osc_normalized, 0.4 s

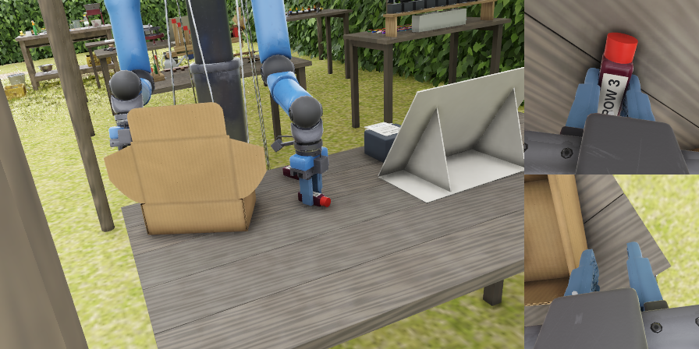R 491 -123 116, 31 1 -95, 2 -100 0, 31. L 479 316 16, 0 0 -100, 79 -62 0, 26. Base. Camera 1539 328 536, -91 -11 -39, -8 99 -11

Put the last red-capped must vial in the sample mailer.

[0.000, 0.000, 0.000, 0.000, 0.000, 0.000, 0.34, 0.011, -0.053, 0.343, 0.004, 0.003, -0.104, 0.52, 0.000, 0.000, 0.000]
